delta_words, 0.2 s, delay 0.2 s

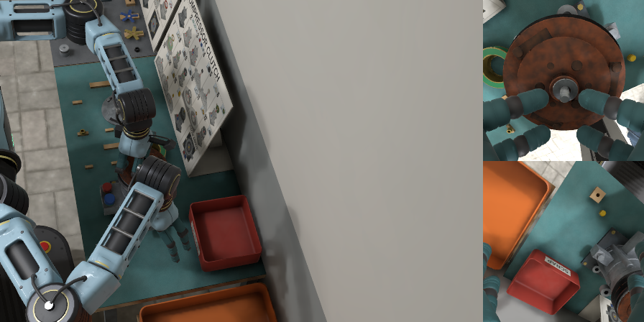R -11 1317 685, 0 100 0, -78 0 63, 112, tips 19 -74 126, 19 74 126, -19 74 126, -19 -74 126. L -71 1368 892, -1 100 0, -25 0 -97, 23, tips 19 19 109, 19 -20 109, -19 -19 109, -19 20 109. Base. Camera 1553, 11 82 55, 99 -13 0

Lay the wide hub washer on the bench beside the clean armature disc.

R right 0t500500500i500500499m500500499r500500500 L down 5 tipaway 0 close 6t500495500i500505500m500505500r500495500 B500500500
